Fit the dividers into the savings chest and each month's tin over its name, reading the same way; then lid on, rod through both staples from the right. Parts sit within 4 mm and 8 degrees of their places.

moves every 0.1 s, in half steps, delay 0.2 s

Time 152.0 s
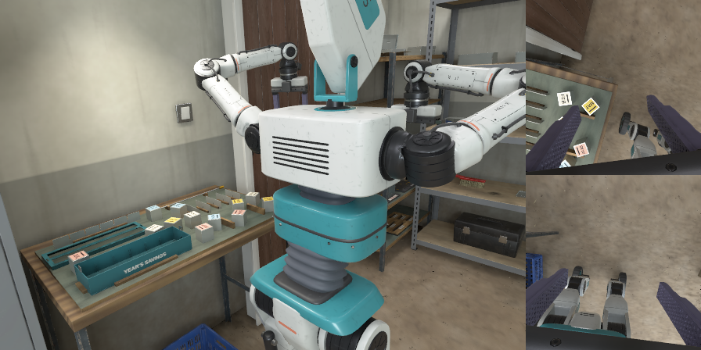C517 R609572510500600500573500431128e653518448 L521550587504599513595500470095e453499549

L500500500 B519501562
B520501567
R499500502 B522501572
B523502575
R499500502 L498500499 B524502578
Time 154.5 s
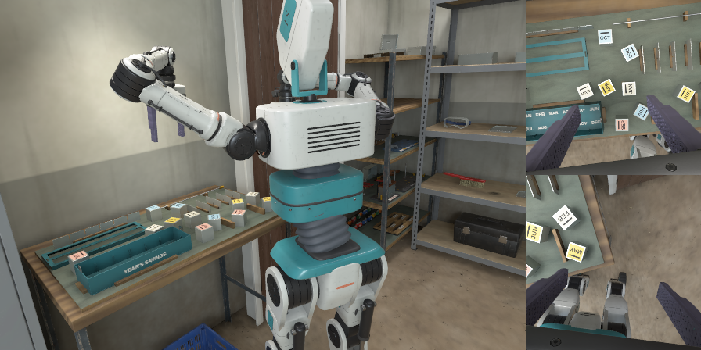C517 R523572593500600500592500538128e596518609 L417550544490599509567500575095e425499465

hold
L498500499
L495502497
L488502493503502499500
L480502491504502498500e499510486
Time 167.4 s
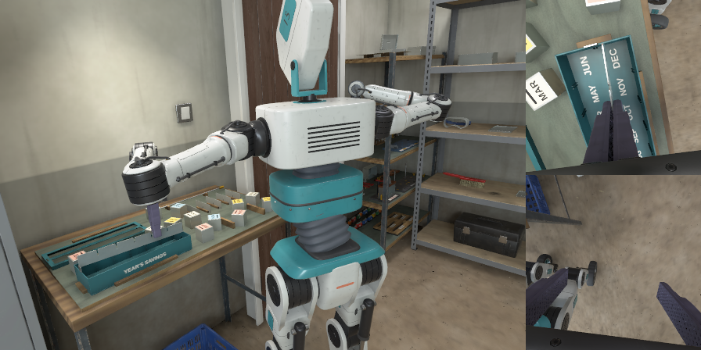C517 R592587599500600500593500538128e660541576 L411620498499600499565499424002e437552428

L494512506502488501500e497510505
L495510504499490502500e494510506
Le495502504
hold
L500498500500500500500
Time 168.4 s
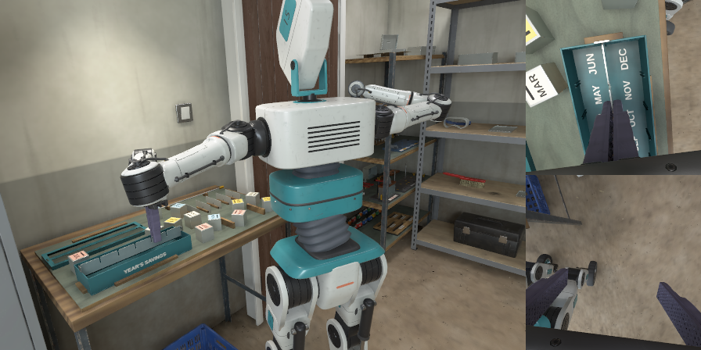C517 R592587599500600500593500538128e660540576 L410624499499600499572500430002e436553428

L500506500
hold
hold
hold
hold
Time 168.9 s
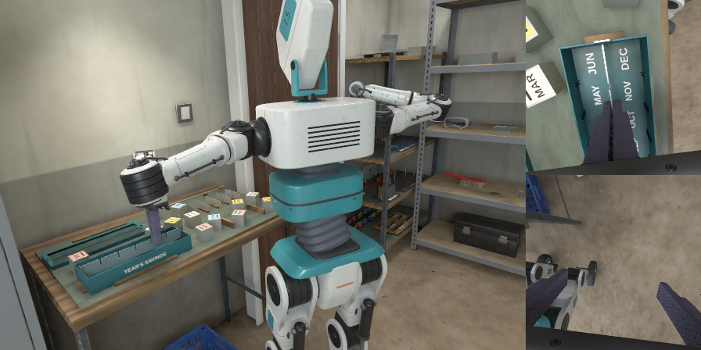C517 R592587599500600500593500538128e660540576 L410625499499600499572500431002e435553429

L502500501500500500500
hold
L499500502
L497498501501502498500
hold
L500500500
hold
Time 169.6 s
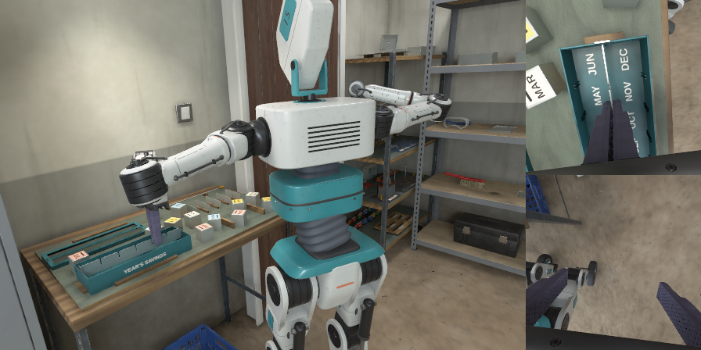C517 R592587599500600500593500538128e660540576 L410625499500600499572500430002e435553429

hold
L500512500499500502500
L500526500
L500532500
L501530498
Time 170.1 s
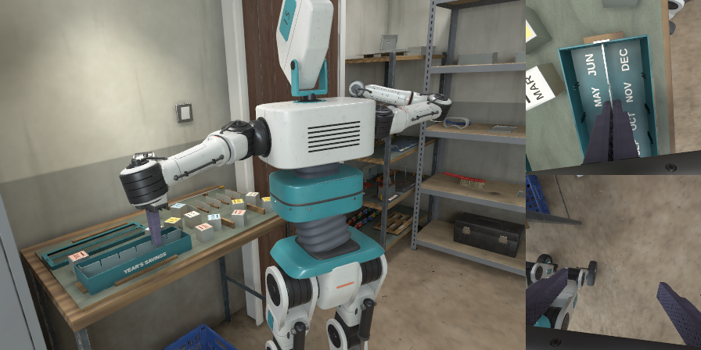C517 R592587599500600500593500538128e660540576 L410629499499600499572500430002e435552429

L501518498500498500500
hold
hold
L500506500500500500512
hold
hold
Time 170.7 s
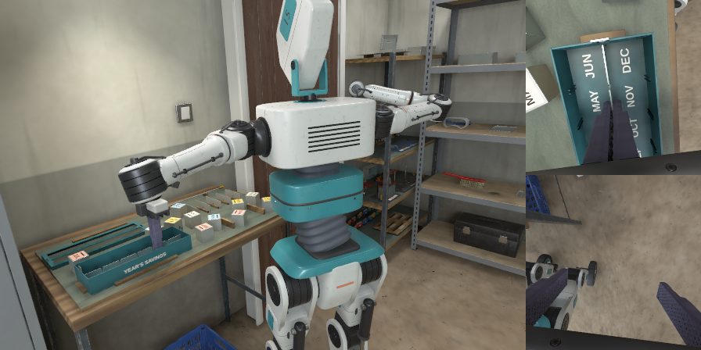C517 R592587599500600500593500538128e660540576 L410632499499600499572500430002e434552429

hold
L500496500
L500478500e504504498
L501458503500498500500e504506498
L504436514500494500500e494506506
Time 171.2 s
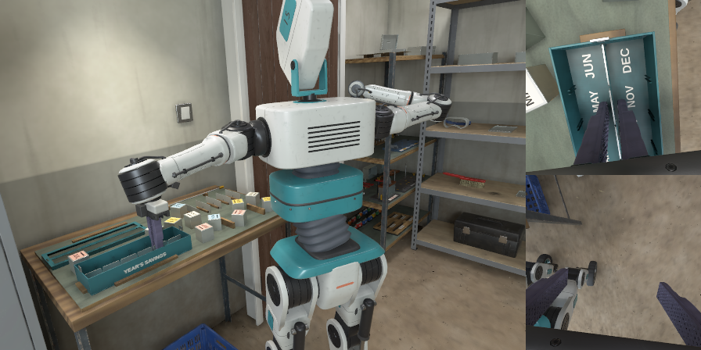C517 R592587599500600500593500538128e660541576 L410631499499600499572500430014e435552429

L508426534500484500503
L515450575500462500500
L522482611501438498500
L525498629501424498500
L526500632500418500500
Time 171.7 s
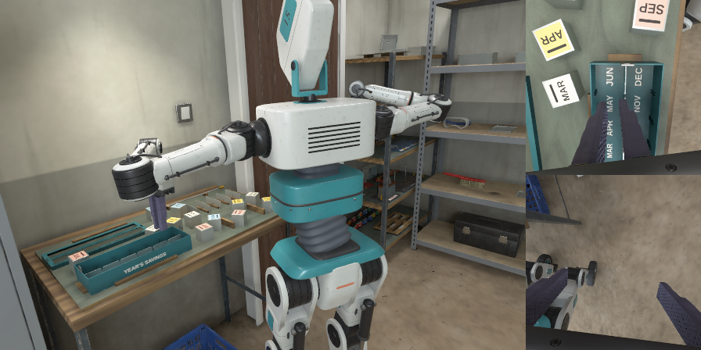C517 R592587599500600500593500538128e660541576 L414617518499600500592500460017e423550440

L525500629500416500500
L526500628503414499500
L525500629503414499500e469470634
L524500631503418499500
L523500628502424501500
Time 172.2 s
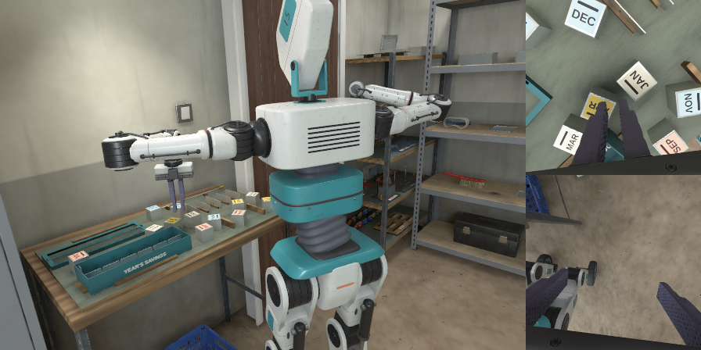C517 R592587599500600500593500538128e660541576 L420617550500600499595500530017e406542478

L524508615503436499500
L515518578504460500500
L505528535502482501500
L499522511502494501500
L498508503503498499500
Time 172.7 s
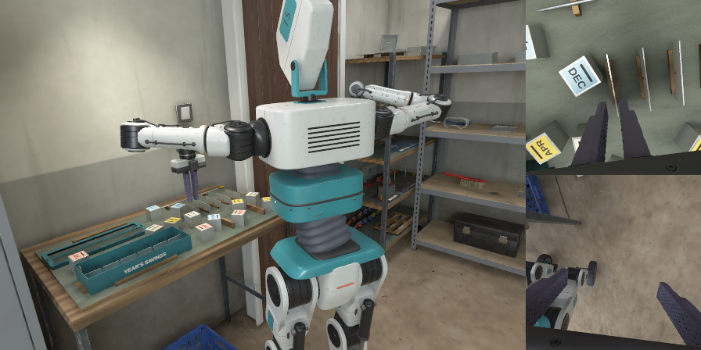C517 R592587599500600500592500538128e660541576 L425621575500600499570501571017e406540504

hold
hold
L500518500
L500538500
L498546499
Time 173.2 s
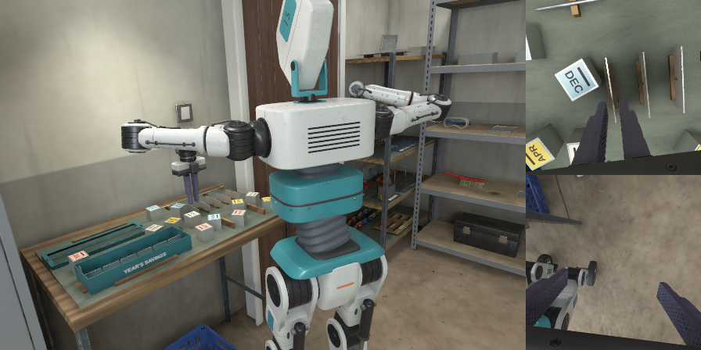C517 R592587599500600500593500538128e660541576 L425624575500600500570500572017e406541504

L498542499e501506505
L500526500
hold
L500500500
L500500500500500500483
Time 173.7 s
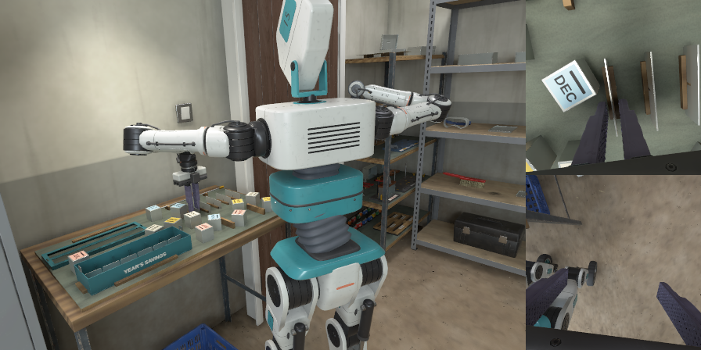C517 R592587599500600500593500538128e660541576 L425632575500600500570500572017e406543506

hold
hold
hold
hold
hold
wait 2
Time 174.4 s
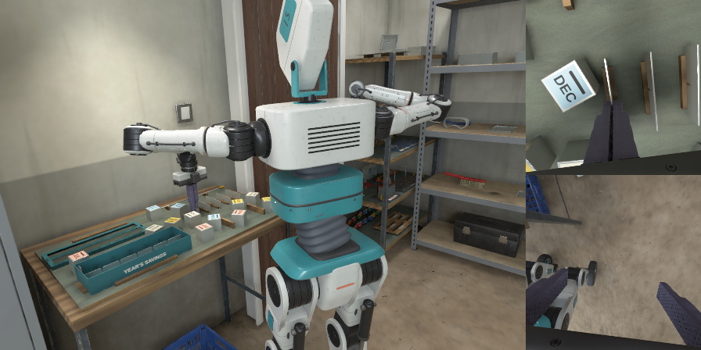C517 R592587599500600500593500538128e660541576 L425632575500600500570500572002e406543506

L500482500
L499458497
L497428494
L494410483
L480428450
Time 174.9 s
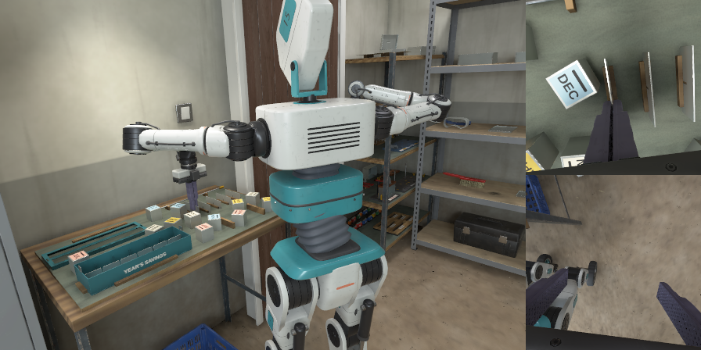C517 R592587599500600500593500538128e660541576 L425626575500600500570500572002e406540503

L466460414
L457486390
L454496379
L453500377
L453500377
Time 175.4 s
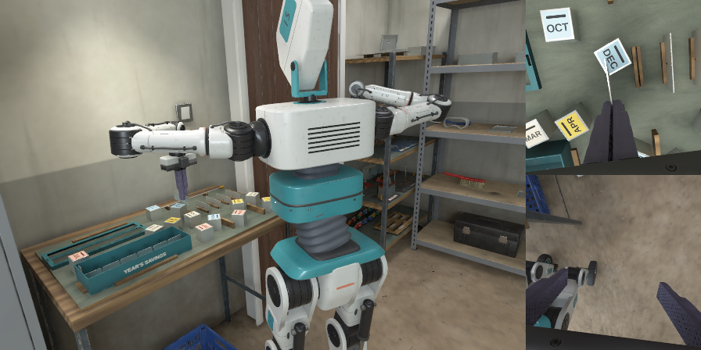C517 R592587599500600500593500538128e660541576 L417612555500600501570499572002e406542476

L453500377
L453500377e557534388
L453502377e564536400
L453502377e567534414
L451500376e569524424
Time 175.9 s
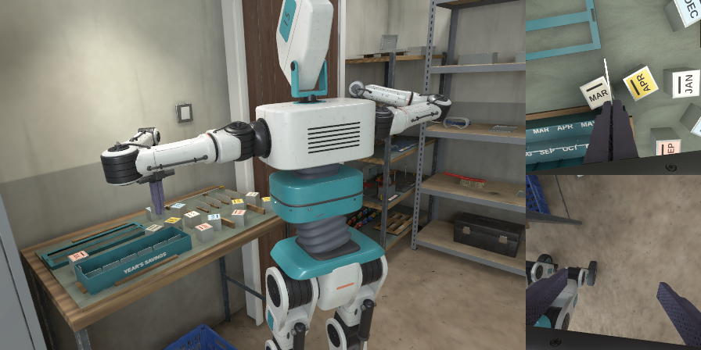C517 R592587599500600500593500538128e660541576 L404612521500600501570499572002e420551444

L451500376e565518438
L451500376e563506446
L452500378e556486454
L453500381
L457498390
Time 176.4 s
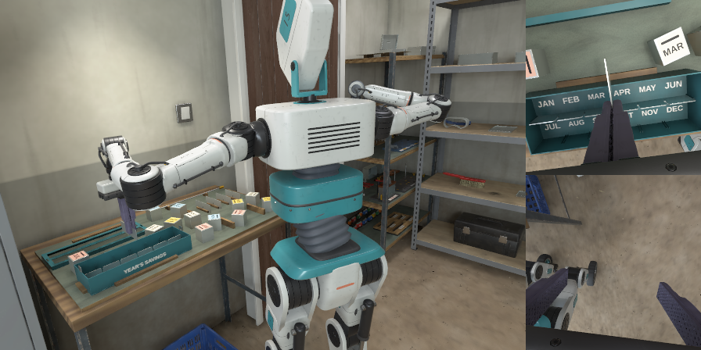C517 R592587599500600500593500538128e660541576 L390612483501600501570499572002e438554427

L468500419
L479502451
L490502478
hold
hold
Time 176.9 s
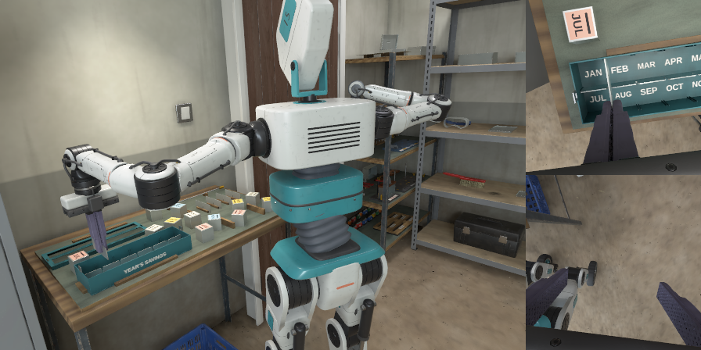C517 R592587599500600500593500538128e660541576 L383612464501600500570499572002e445553423

hold
hold
hold
L501500503
hold
hold
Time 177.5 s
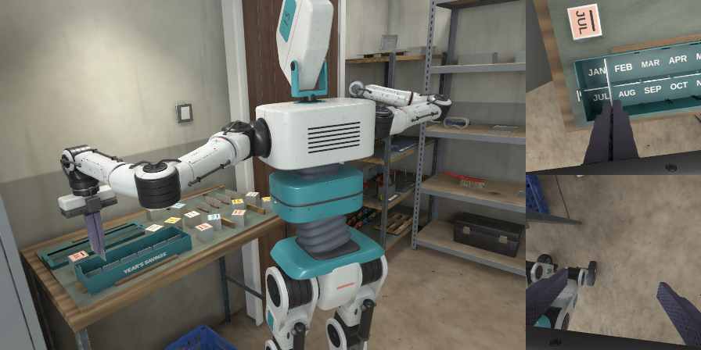C517 R592587599500600500593500538128e660541576 L383612464500600500570500572002e444553423

hold
L500522500
L500544500e502512501
L500548500e504518500
L500542500
L500532500
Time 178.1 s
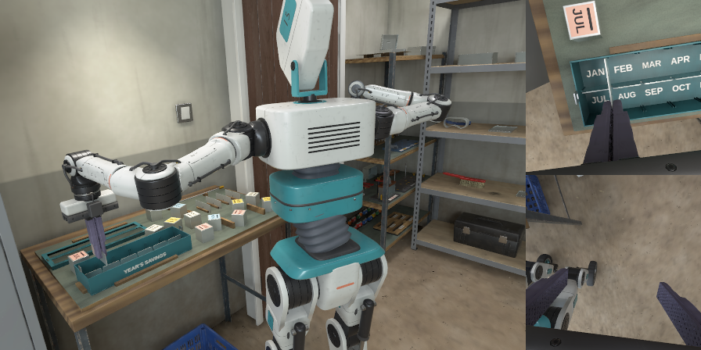C517 R592587599500600500593500538128e660541576 L383620464501600500570500572002e445555423

L498522499
hold
L500510500
hold
hold
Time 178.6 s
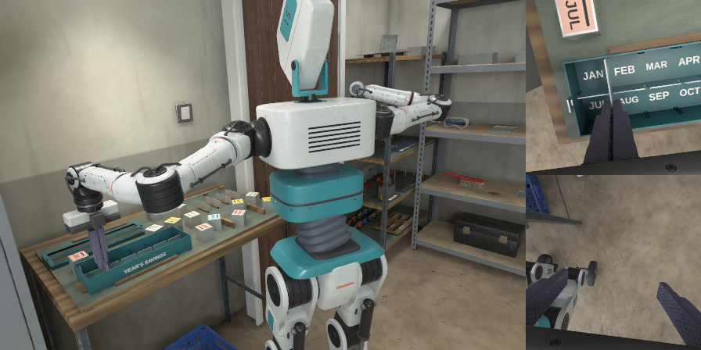C517 R592587599500600500593500538128e660541576 L383624464500600500570500572002e445555423

L498506499
L498502499
hold
L497502498
L495502497
L495502497
L497500498
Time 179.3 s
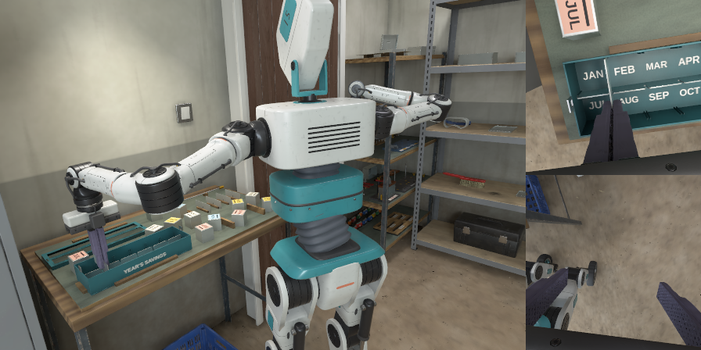C517 R592587599500600500593500538128e660541576 L383624464501600500570499572002e445555423

hold
hold
L497514498
L498528499
L497534501
L499544502
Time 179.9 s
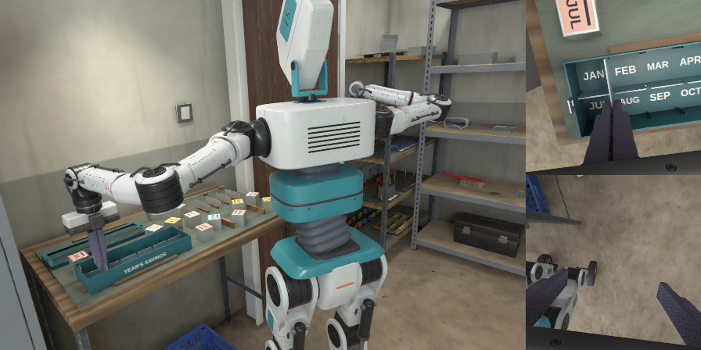C517 R592587599500600500592500538128e660540576 L383625464500600500570499572002e445556423

L499540502
hold
R498498499
hold
R497498501 L501514498
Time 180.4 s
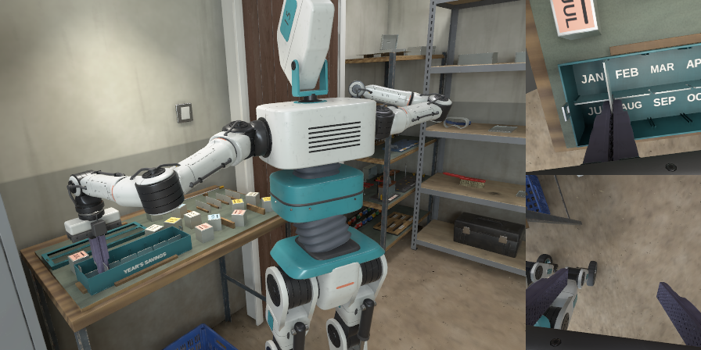C517 R592588599500600500593500538128e660541576 L382629464500600500570500572002e445556423

L501508498
L501500498501500498512e503506499
hold
L501498498
hold
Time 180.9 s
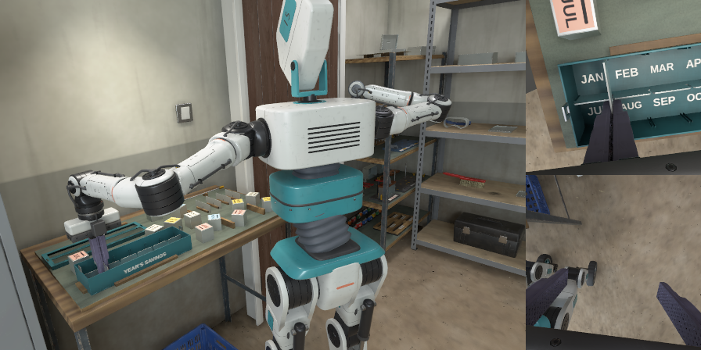C517 R592587599500600500593500538128e660541576 L382629464500600500570500572014e445557423

hold
hold
L500486500
L498472503
L487474515501500503500
L472486530504500505500
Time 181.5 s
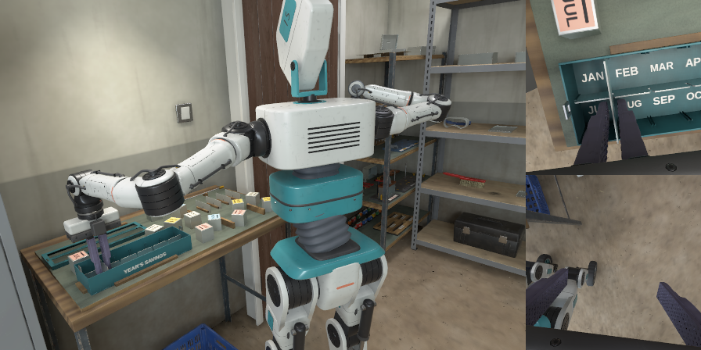C517 R592587599500600500593500538128e660541576 L382626464500600500570500572014e445556423

L460494537506498506500
L459500539507498508500e473508519
L472512528e483510513
R500500500 L489522512e494510506
L498516503e499504502
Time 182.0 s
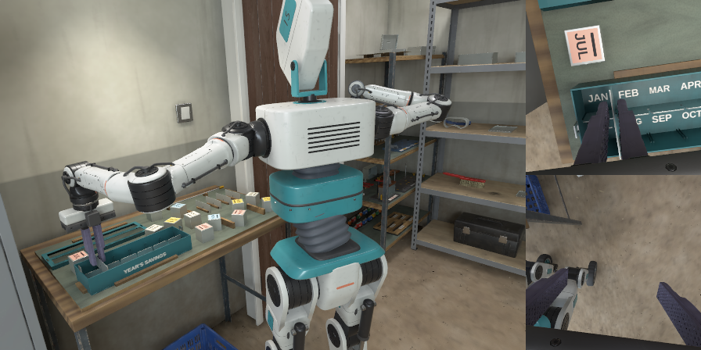C517 R592587599500600500593500538128e660541576 L374625473495600504569500572014e439557427

hold
hold
L500500500500500500486
L498500499
hold
hold
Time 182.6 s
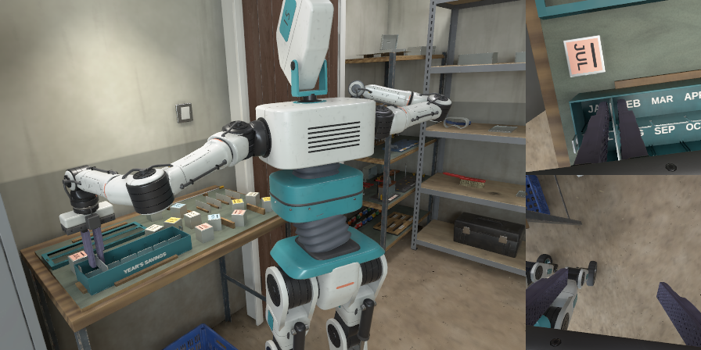C517 R592587599500600500593500538128e660541576 L373627473495600504569500572014e438557427

hold
hold
L502502501
L501504503498500499500
L502506504498500496500
hold
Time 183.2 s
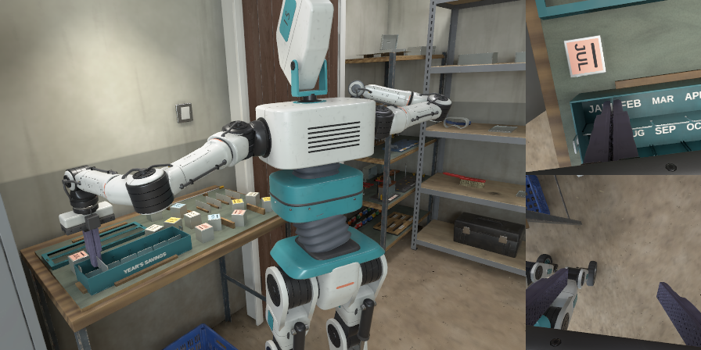C517 R592587599500600500592500538128e660541576 L373627473495600503569501572002e438557427

L504508505499502497500
hold
hold
L502502504
L501502503501500498500
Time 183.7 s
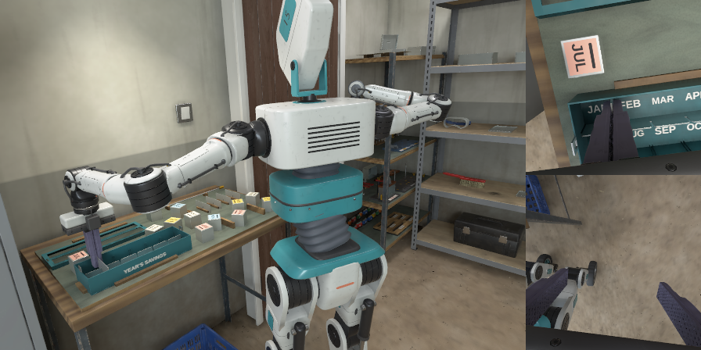C517 R592587599500600500593500538128e660541576 L373628473497600502570501572002e437557428

L500502500499500497500
L500502500
hold
hold
L498508499498498496500
L498518499496498495500
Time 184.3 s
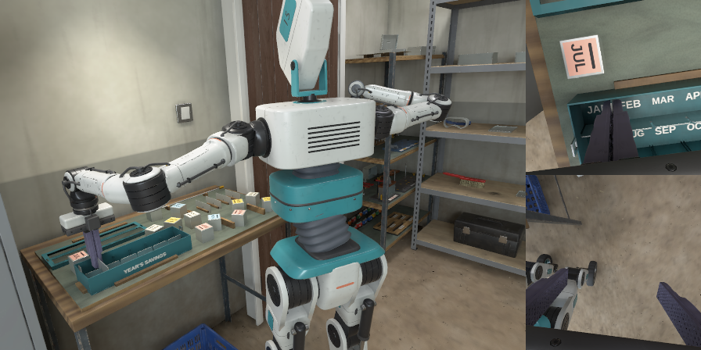C517 R592587599500600500593500538128e660541576 L373629473498600502570500572002e436556429

L500526500496500495500
L500528500
L500518500
hold
hold
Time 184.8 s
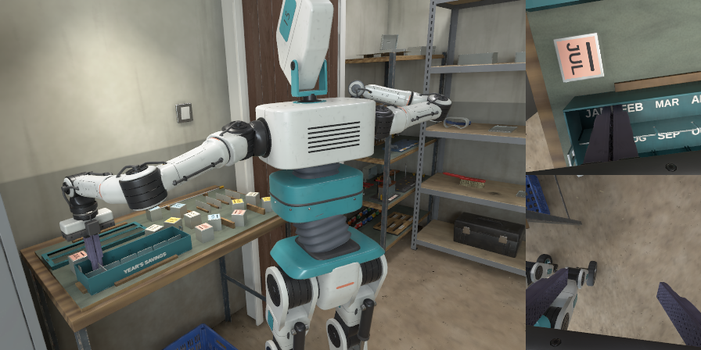C517 R592587599500600500593500538128e660541576 L373634473501600499569500572002e434556431

hold
L500502500500500500512
hold
hold
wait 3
L500490500
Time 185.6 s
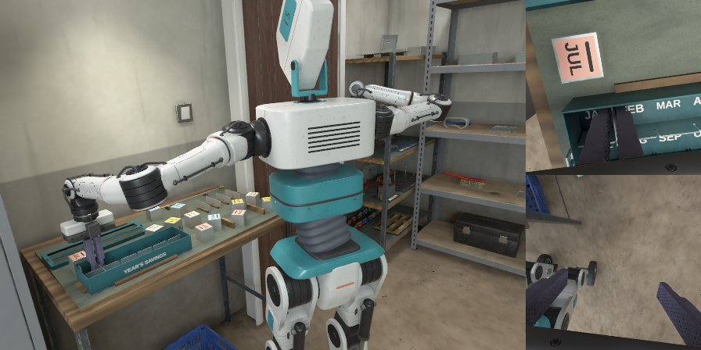C517 R592587599500600500593500538128e660541576 L373635473501600500569500572014e434556431

L499472502
L501446503e505498496
L503420506e501496498
L514424531500500500503
L531456566
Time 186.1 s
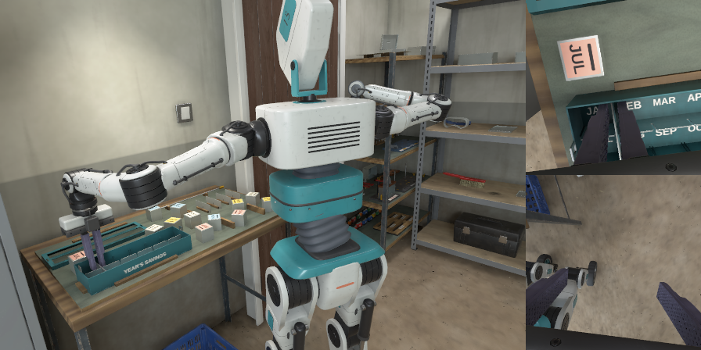C517 R592587599500600500593500538128e660541576 L374623474500600500569500572014e434555430

L545484595
L551496612
L555500621e453492547
L557500622e450492555
L555500621e446488566
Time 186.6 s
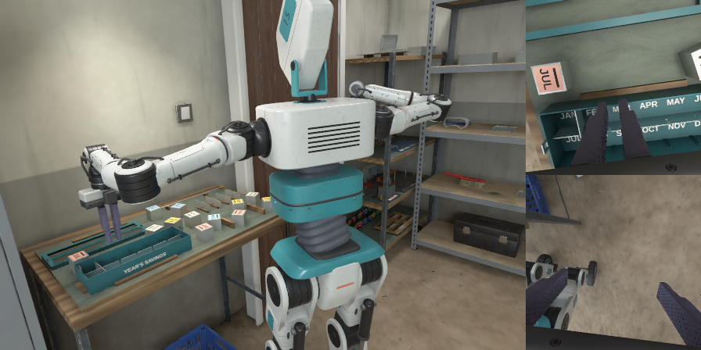C517 R592587599500600500593500538128e660541576 L385617500500600499569501572017e426552437

L556500620
L558500621
L557500622
L557502622
L555500621
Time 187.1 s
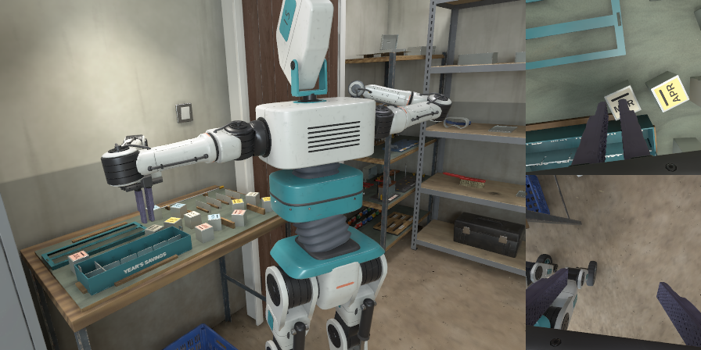C517 R592587599500600500593500538128e660540576 L399617530500600499569501572017e411546460

L556500620
L555500621
L557500622503502499500
L557498622e510478623
L554500616e520482618
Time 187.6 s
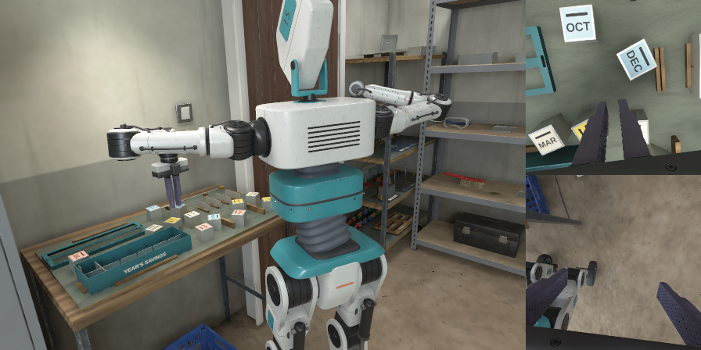C517 R592587599500600500593500538128e660540576 L416617567500600499570501572017e405539494

L548500606
L538510579
L521524544
L508526518
hold
